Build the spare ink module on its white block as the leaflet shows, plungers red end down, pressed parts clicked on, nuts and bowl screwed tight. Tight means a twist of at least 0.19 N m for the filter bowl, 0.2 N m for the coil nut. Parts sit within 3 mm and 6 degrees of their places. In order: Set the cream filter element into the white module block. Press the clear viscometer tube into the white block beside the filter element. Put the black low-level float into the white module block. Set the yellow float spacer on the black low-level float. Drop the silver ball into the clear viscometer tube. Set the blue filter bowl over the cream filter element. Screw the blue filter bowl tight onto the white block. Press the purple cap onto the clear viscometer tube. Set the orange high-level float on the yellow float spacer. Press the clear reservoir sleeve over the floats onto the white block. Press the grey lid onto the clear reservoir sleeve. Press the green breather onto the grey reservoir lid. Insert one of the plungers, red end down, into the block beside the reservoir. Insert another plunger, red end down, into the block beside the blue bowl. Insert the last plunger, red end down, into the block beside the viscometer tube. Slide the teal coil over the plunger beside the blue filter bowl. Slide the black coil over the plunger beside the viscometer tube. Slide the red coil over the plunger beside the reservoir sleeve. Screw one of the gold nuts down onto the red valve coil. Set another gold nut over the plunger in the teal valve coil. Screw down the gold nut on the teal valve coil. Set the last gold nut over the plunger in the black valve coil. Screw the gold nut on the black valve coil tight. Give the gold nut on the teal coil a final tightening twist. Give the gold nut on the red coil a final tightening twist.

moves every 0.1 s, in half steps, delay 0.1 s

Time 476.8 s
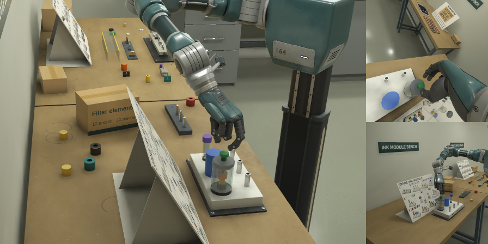C526 R539657553502600502579500439029t515525624i524569625m506569625r490541566l478539559e483585634

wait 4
Rt500499501i499502501m500499500
Rt500492502i498511502m500492496
Rt500479502i496524502m499481479
Rt500469499i494530498m500476460
Rt500472497i494525496m501485458
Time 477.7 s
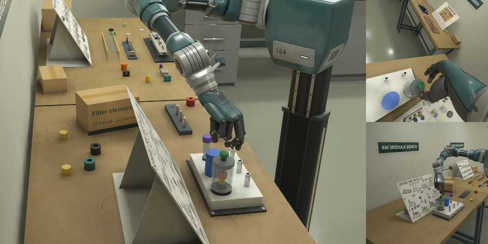C526 R539657553502600502579500439044t515511626i521587628m505554611r490541566l479539560e483585634

Rt500482497i495514496m501495472
hold
Rm500500496
hold
hold
R501498511t501504501i500490502
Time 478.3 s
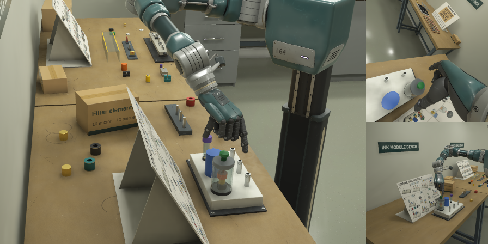C526 R539657553502600502579500439072t515488623i515606623m506544574r490541566l479539560e483585634

R498496526t500509501i500484501
R491498552t500512501i500483496
R485506574500498500500t500512500i500487490
R479514593t500511494i501488483
R478518604500496500500t500512487i501489487
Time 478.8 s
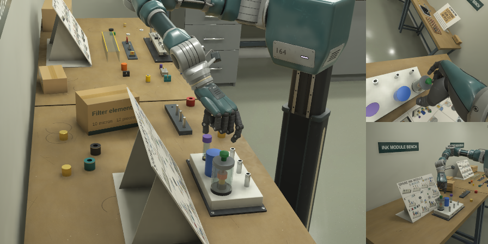C526 R537657565502600502579500439047t515502624i515584618m506544574r490541566l479539560e481584644

R477522610t501512484i501490493
R477524610501496502500t501510488i501490499
R477524610501496502500t501512493i501488500
R478524609501496502500t501510497i501495500
R477524610501496502500t501511499i501495500
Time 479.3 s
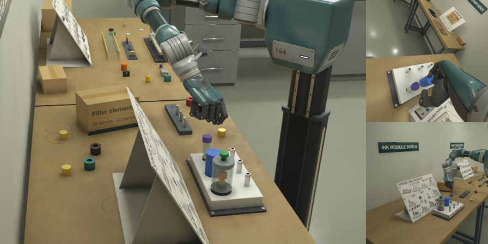C526 R530663593501600501581500442019t517521607i517566608m506544574r490541566l479539560e478589672

R477524610501496502500
R477524610501496502500t500505500
R477524610500496500500t499497500i500497499
R477524610500496500500t500504497i501491496m500500498r500500498l500500498
R477524610501496502500t501502500i499500500m500500501r500500501l501500500
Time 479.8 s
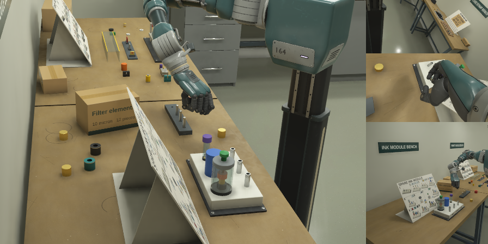C526 R523669621501600500583500444010t517528606i518562607m506544574r490541566l479539560e489597705

R476524608t501505499i501497499m500500499r500500499l501500500e594530604
R476524608501496502500t500500501i499505502m500500501r500500501l500500501
R476524608
R476526608
R476526596503498501500e582506552
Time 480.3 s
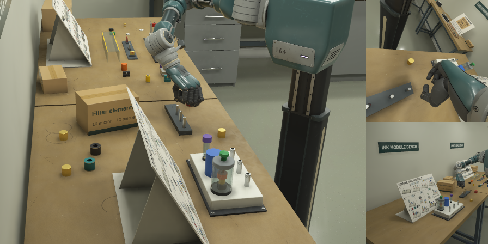C526 R516676652500600499585500447006t517532606i518563608m506544574r490540566l478539559e518603735

R479526584
R484522556501498502500
R490518532
R496512514
hold
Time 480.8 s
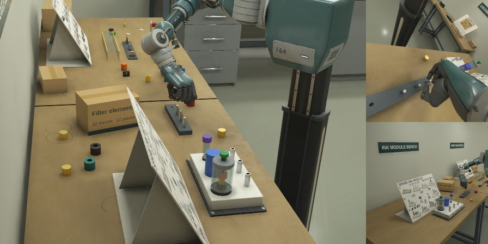C526 R513681666499600499585500448007t517531606i518563608m506544574r490540566l478539559e528604740

hold
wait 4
R500498496
R499498494
hold
hold
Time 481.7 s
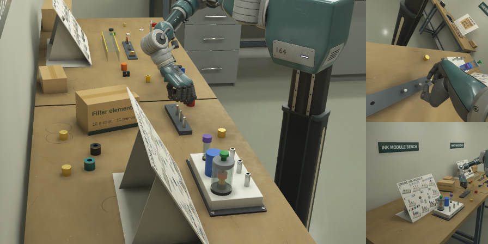C526 R512681665499600500585501448007t517531606i518563608m506544574r490540566l478539559e527603740

hold
R502514499
R502528499
R502538499
R503540501t500502500i500497500
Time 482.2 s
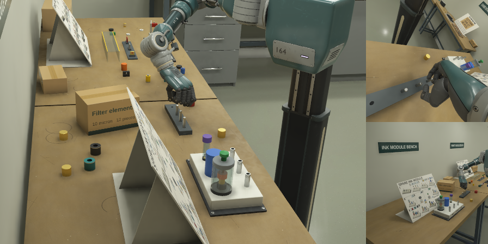C526 R512685665499600500585501448007t517531606i518563608m506544574r490540566l478539559e525603739

R503534501t500504500i500495500e477494487
R502524499t500504500i501495500e477490487
R502512499t500503500i501495500
Ri501495500
Rt500502500i500495500
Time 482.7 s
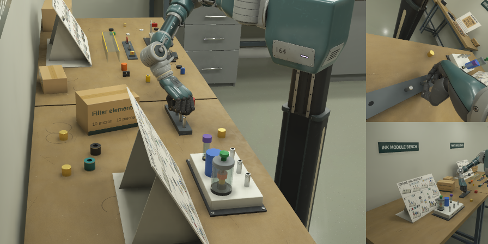C526 R512692666499600500585501448000t517535606i519557608m506543574r490540566l478539559e521602737

Rt500499500i500499499
Rt501501498i501497497m500500498r500500498l501500499
R501500497t501504497i501495496m500500497r500500497l501500497
R501498497t501505497m500500497
R501486497t501506498i501495498m500500497r500500497l501500497
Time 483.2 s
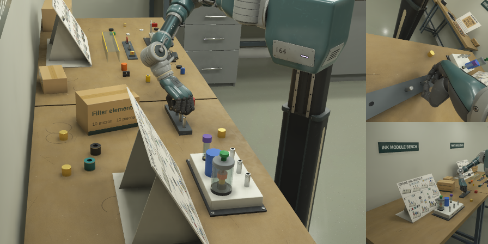C526 R512692666499600500585501448000t518535605i519555607m506544572r490540564l479539558e521602737

R502474499m500500497r500500497l501501497
R504466498m500500497
R505462493t500505498i500494497m500500497r500500497l500500498
R513450473m500500497l500500498e506502503
R521442450i501494497m500500497r500501497l500500498e489504492
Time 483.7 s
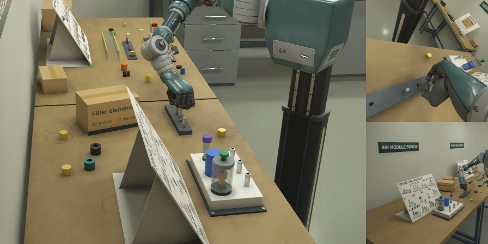C526 R513685665499600500585501448000t518536606i519555608m506544568r490540560l479540554e524600738

R535444416502498499500e452502473
R546454390502496499500m500501497l500501499e416500449
R550468372503496501500r499501499l500501499e388496421
R552478368501496502500
R556484366500496500500
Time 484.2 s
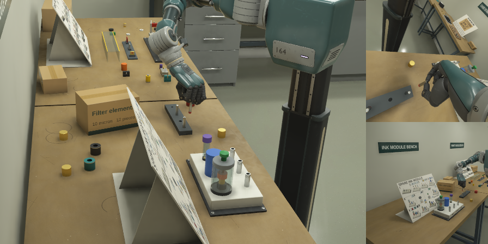C526 R521673644499600501586502449000t518536606i519555608m506545563r490541557l479541552e508601728

R558486365500496500500r500501499l500501499
R558488365501496502500
R558488365e429478318
R558488365500496500500e452474315
R556488366500496500500
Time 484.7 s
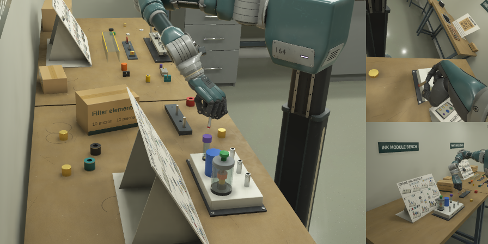C526 R535669610498600503588504453000t518536606i519555608m506545563r490542556l478542551e481595686

R557486368498496501500
R555488373498498501500
R551492382498498501500
R545498392500498500500
R537506408500498500500
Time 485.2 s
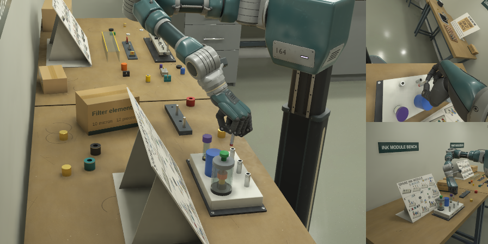C526 R549667577497600504590504456000t518536606i519555608m506545563r490543556l478542551e480592644

R531512422
R524520442
R520526460498500501500e519510458
R511526478e510510472
R506520490
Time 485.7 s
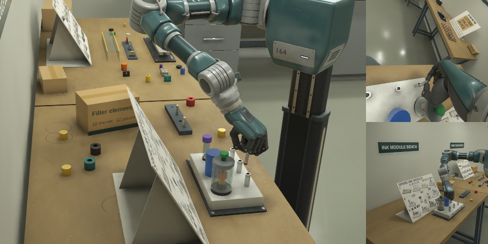C526 R556670559497600505590505457000t518536606i519555608m506545563r490543556l478542551e486595625

hold
R503504501
hold
hold
hold
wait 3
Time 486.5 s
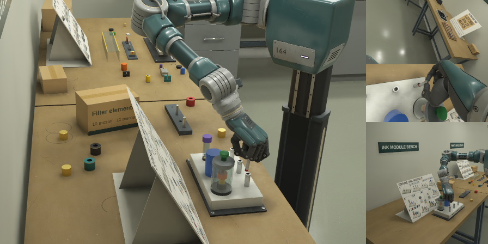C526 R556673557497600504590505457000t518536606i519555608m506545563r490543556l478542551e487596623

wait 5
R504500503
hold
hold
hold
R504500503498500496500
R504500503495500487500
R504502503494500485500
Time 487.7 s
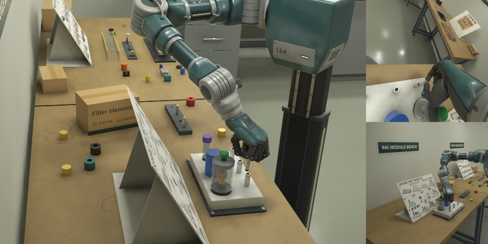C526 R557673558499600503590502457000t518536606i519555608m506545563r490543556l478542551e487596624

R503508501497500490500
R504510500
R504510500
R503508501
R503510501
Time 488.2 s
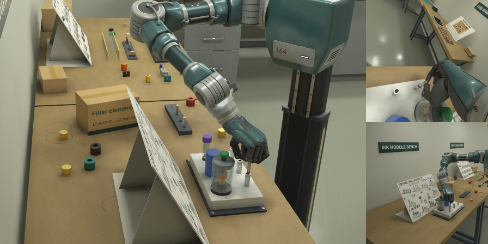C526 R557675558505600502590496457000t518536606i519555608m506545563r490543556l478542551e486601627

R503510501
R503510501
R503510501
R503510501
R503510501
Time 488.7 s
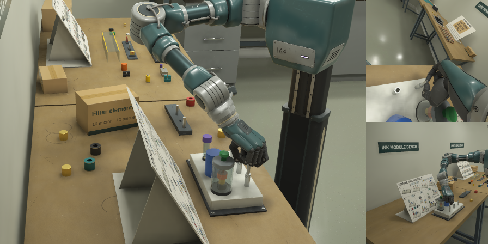C526 R557678558505600502590496457000t517536606i519555608m506545563r490543556l478542551e486603627

R503510501
R503510501
R503510501
R503510501
R503510501
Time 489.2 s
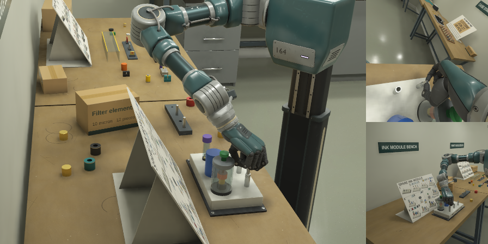C526 R557681558505600501590496457000t517536606i519555608m506545563r490543556l478542551e486604626

R503510501
R503510501
R503510501
R504510503
R504510503
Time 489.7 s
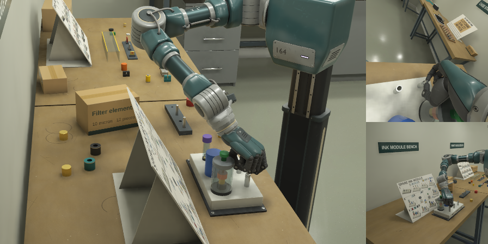C526 R557684558505600502590496457000t517536606i519555608m506545563r490543556l478542551e487606626

R503498501
hold
hold
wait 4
R503502501
R504506503
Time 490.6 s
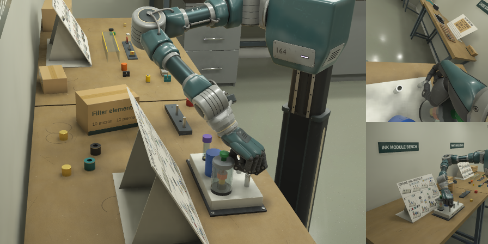C526 R557683558505600502590496457000t517536606i519555608m506545563r490543556l478542551e487606626

R504508503
R503508501
R503506501
hold
R503500501
hold
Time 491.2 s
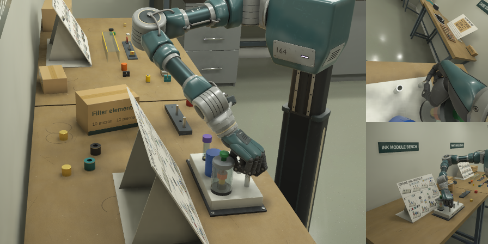C526 R557684558505600501590496457000t517536606i519555607m506545563r490543556l478542551e487607626

Rt502506498
hold
hold
hold
R504498503t501503499i500496498
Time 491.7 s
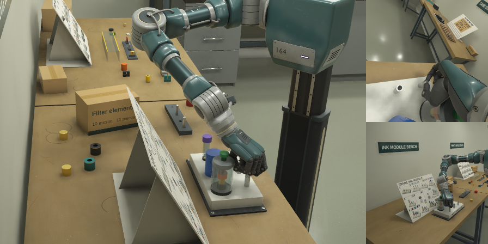C526 R557684558505600502590496457000t517536606i519555608m506545563r490543556l478542551e487607626

Rt500501500i500499500
Rt500499500i500501500
Rt500498500i500502500
R503498501t500498500i500502500
R503494501t500501500i500499500
R503482501t500496500i500503499
R500468504i499505499m500499505r500500503l500498504
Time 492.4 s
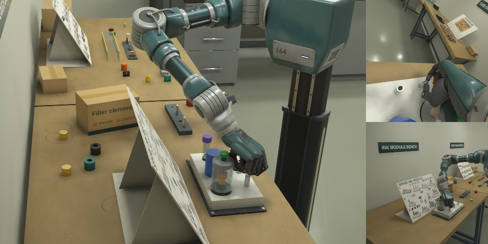C526 R557684558505600502590496457002t517534606i519557608m506545563r490543556l478542551e486606626

R494450519t500497500i499506500m500498507r500499504l500499503
R486440541m500499509r500498507l501498506
R472442576500502500500m500500506r500499504l501499503
R460458605500504500500m500501504r500501503l500500502
R455478624501506502500r500500502l500500502
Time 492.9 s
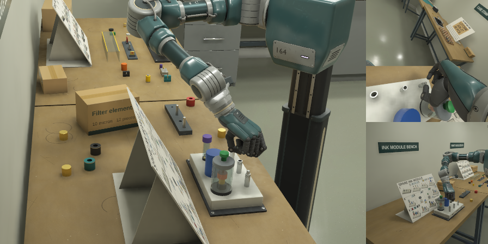C526 R554672566505600501590496457007t517531606i518563608m506543572r490541562l479539556e482599636

R451494630501506502500
R452502632501506502500m500500501r500500502l501499502
R452508632501506502500r500500502
R452508632502508504500r500499501l500500501
R450510633502508504500r500499501
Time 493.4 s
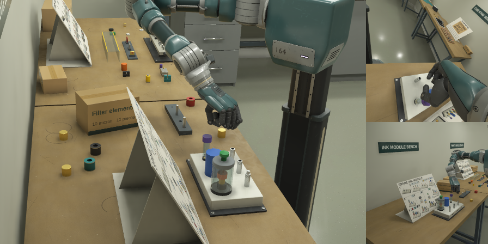C526 R539670602504600500587496451007t517531606i518563608m507543574r490541565l479539559e480597685

R450508633502508504500
R450508633502508504500
R449508631502506504500e620506658
R449510631501506502500e634508642
R449510631501506502500e638506615
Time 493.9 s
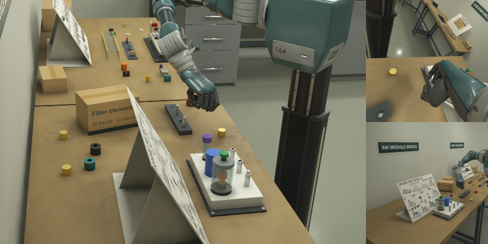C526 R527671633502600500583498445008t517531606i518563608m507543574r490540566l478539559e500598720

R450510633503506501500e636500593
R449514631504506503500e620492568
R450518624504506503500e600494547
R457526607503504501500
R465532584
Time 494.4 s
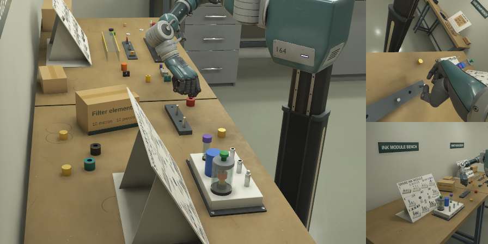C526 R514675669500600499580499440008t517531606i518563608m507543574r490540566l478539559e535599743

R478534552503500501500
R488530524
R495518507
hold
hold
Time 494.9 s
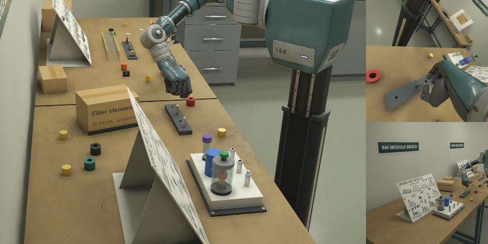C526 R509681679500600500580500439008t517531606i518563608m507543574r490540566l478539559e536598744

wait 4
R500500496
hold
hold
hold
R500512496e497512499
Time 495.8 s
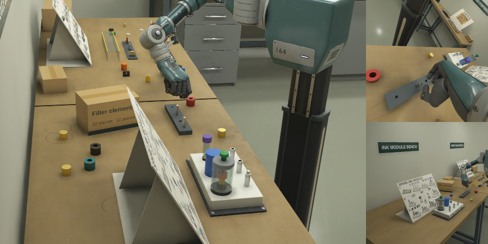C526 R509681678500600500580500439008t517531606i518563608m507543574r490540566l478539559e536598744

R501526493
R501538493
R500542496t500503500i500497500
R500534496t501505500i501495500
R501524497i501495500
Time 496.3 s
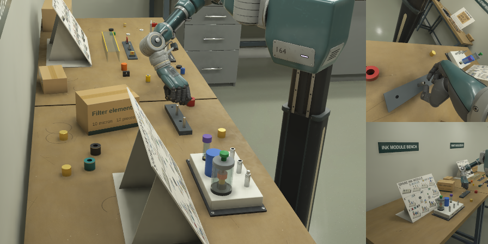C526 R509688677500600500580500439007t517531606i518563608m507543574r490540566l478539559e533600742

Rt500503500i501495500
Ri501495500
Rt500501500i501495500
Rt500499499i500499498
Rt501502498i500497497m500500498r500500498l501500499
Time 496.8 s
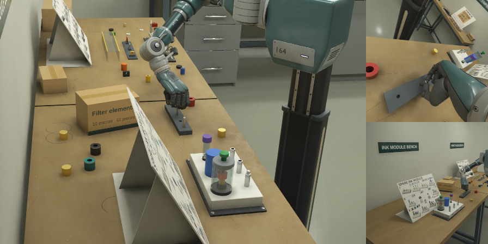C526 R509691677500600500580500439000t517535607i519556609m507543574r490540566l478539559e531600742

Rt501505496i501496496m500500497r500500497l501500497
Rt501505497i501496498m500500497
R501488497t500505498i500495498m500500497r500500497l501500497
R501474497m500500497r500500497l501500498e514502506
R503466496m500500497l500500498
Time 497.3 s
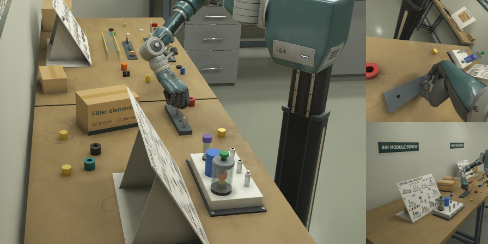C526 R509691677500600500580500439000t518536605i519555607m507544571r490540563l479539556e531600742

R505462493t501505498i501494498m500500497r500500497l500500498
R513452477m500500497l500500498
R520444456
R532444424500498500500t500506498m500500497r500501498l500501498e476502490
R542452396500494500500e449510480
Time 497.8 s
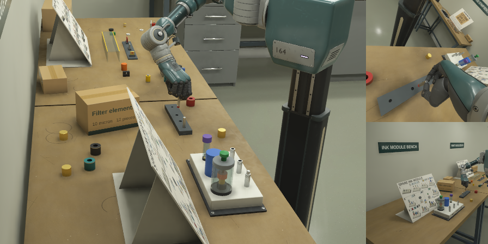C526 R512678671500600500580500439000t518536606i519554608m507544566r491540559l479539553e533598742

R551464378500492500500e413506460
R552476373500492500500t501506497m500501498r499501499l500501499e389500441
R556484371499492498500e376500421
R556486371499492498500e370498395
R556488371499492498500i501494496r500501499l500501500
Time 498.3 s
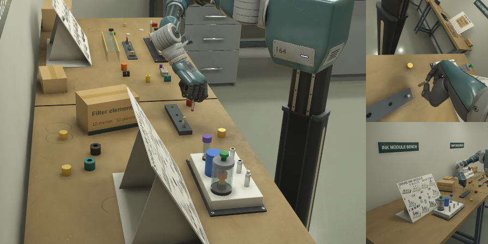C526 R523671644500600500583501445000t518536606i519554608m507545563r490541557l478541551e511599730

R556486371498492501500
R558486370498492501500
R558486370499492498500e417482322
R555488373499492498500e443478324
R553490379498492501500
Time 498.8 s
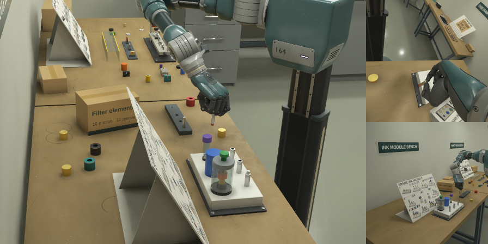C526 R537667611500600501587500451000t518536606i519554608m507545562r490542556l478542551e482596690

R550494390498494501500
R544498400497496499500
R539504416497496499500
R532512429
R526520446498498501500
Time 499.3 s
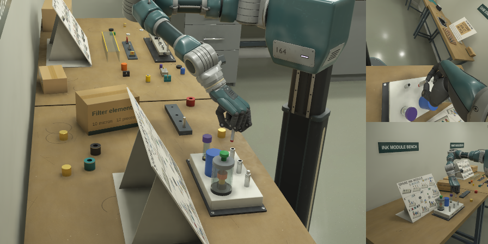C526 R549667584500600501590500456000t518536606i519554608m507545562r490542556l478542551e478594653

R519526463
R512524480e505508475
R505518493
R502510499
hold
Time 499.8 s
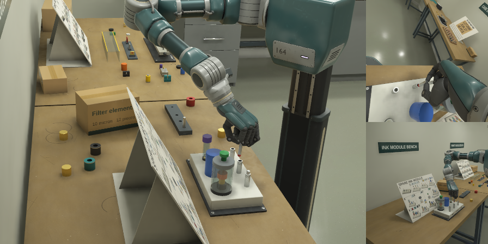C526 R553672575500600501590500457000t518536606i519554608m507545562r490542556l478542551e480597641

hold
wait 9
R504500500
R505500502
hold
hold
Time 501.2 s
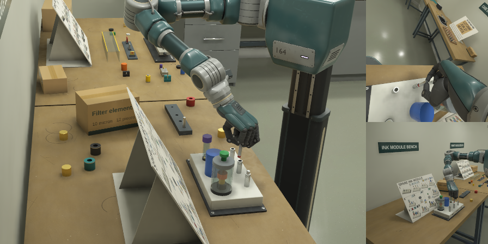C526 R553673575500600501590500457000t518536606i519554608m507545562r490542556l478542551e480597641

hold
R504500500501500497500
R505502497502500490500
R504504495502500490500
R504508498
R504508500
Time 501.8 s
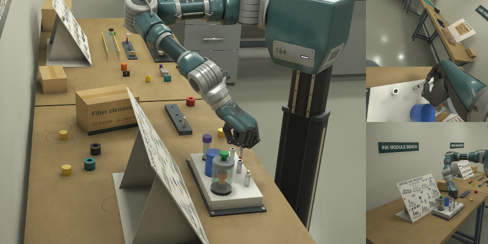C526 R553673575505600501590496457000t518536606i519554608m507545562r490542556l478542551e480599642

R505510502
R503510501
R503510501
R503498501
hold
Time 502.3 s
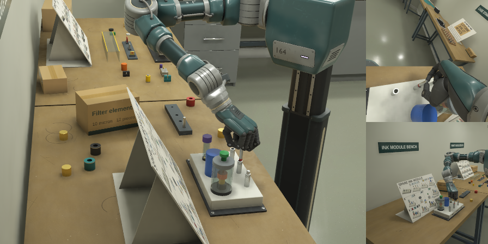C526 R554675575505600501590496457000t518536606i519554607m507545562r490542556l478542551e480601642

hold
R503500501
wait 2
R502496499
R502492499
hold
R504496500
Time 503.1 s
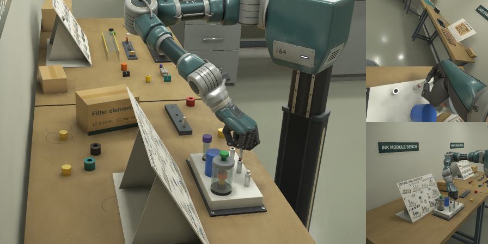C526 R553674575505600501590496457000t518536606i519554607m507545562r490542556l478542551e480600642

hold
hold
R503500501
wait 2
R502502499499500498500
R502504499
R502508499497500499500
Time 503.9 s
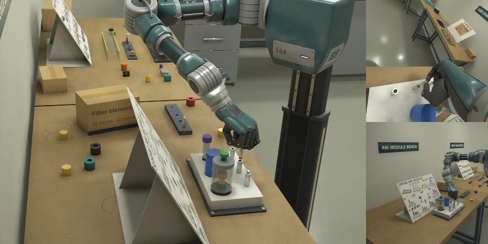C526 R553674574506600501590495457000t518536606i519554607m507545562r490542556l478542551e480600642

R502508499
R503510501
R503510501
R503510501
R503510501
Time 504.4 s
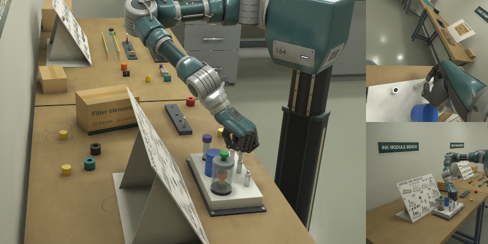C526 R553677574506600500590494457000t518536606i519554607m507545562r490542556l478542551e480602642

R503510501
R504510500
R504508500
R503508501
R502508499
